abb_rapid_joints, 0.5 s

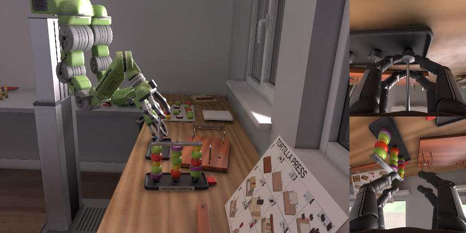R joints 38 -22 59 98 151 123 31, 474 -430 246, 59 -16 -79, 26 97 0, 44, tips 18 -30 147, 18 30 147, -18 30 146, -18 -30 147. L joints -51 3 15 89 128 100 101, 464 -125 45, 52 -6 -85, 12 99 0, 24, tips 19 20 146, 18 -20 146, -18 -6 141, -18 6 142. Torso joints 736. Base. Camera 537 -1549 585, -1 96 -29, 100 2 2
T_ROB_R: MoveAbsJ [38.1,-21.6,59.1,97.6,151.5,122.9,31.3], vmax, fine, tool0;
T_ROB_R: g_MoveTo 44.1;
T_ROB_R: Set_thumb [18.1,-30.1,146.7];
T_ROB_R: Set_index [18.4,30.0,146.7];
T_ROB_R: Set_middle [-18.4,29.6,146.4];
T_ROB_R: Set_ring [-18.4,-30.0,146.9];
T_ROB_L: MoveAbsJ [-50.6,2.5,15.3,88.9,127.7,99.8,101.4], vmax, fine, tool0;
T_ROB_L: g_MoveTo 24.0;
T_ROB_L: Set_thumb [18.5,20.4,146.2];
T_ROB_L: Set_index [18.4,-19.6,146.2];
T_ROB_L: Set_middle [-18.4,-6.0,141.5];
T_ROB_L: Set_ring [-18.4,6.3,141.5];
Set_torso [736.2];
Set_base [0.0,0.0,0.0];

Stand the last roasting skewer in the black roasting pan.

T_ROB_R: MoveAbsJ [38.1,-21.5,59.1,97.5,151.5,122.9,31.3], vmax, fine, tool0;
T_ROB_R: g_MoveTo 44.3;
T_ROB_R: Set_thumb [18.1,-30.2,146.6];
T_ROB_R: Set_index [18.4,29.5,146.6];
T_ROB_R: Set_middle [-18.4,29.6,146.3];
T_ROB_R: Set_ring [-18.4,-30.1,146.8];
T_ROB_L: MoveAbsJ [-45.4,-1.5,16.0,92.9,142.5,91.8,81.1], vmax, fine, tool0;
T_ROB_L: g_MoveTo 9.0;
T_ROB_L: Set_thumb [18.5,5.8,140.8];
T_ROB_L: Set_index [18.4,0.2,138.9];
T_ROB_L: Set_middle [-18.4,-0.5,139.2];
T_ROB_L: Set_ring [-18.4,0.8,139.2];
